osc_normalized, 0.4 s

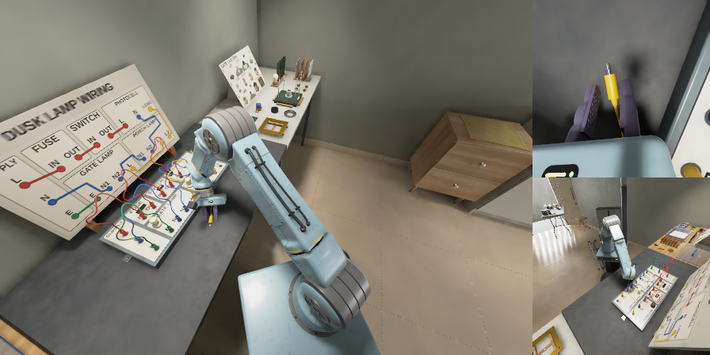R 420 294 15, -60 10 -79, 16 99 0, 27. Base. Camera 15 165 677, 63 -17 -76, -26 -97 0

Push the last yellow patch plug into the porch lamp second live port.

[-0.002, 0.002, -0.003, 0.000, 0.000, 0.000, 1.00, 0.000, 0.000, 0.000]
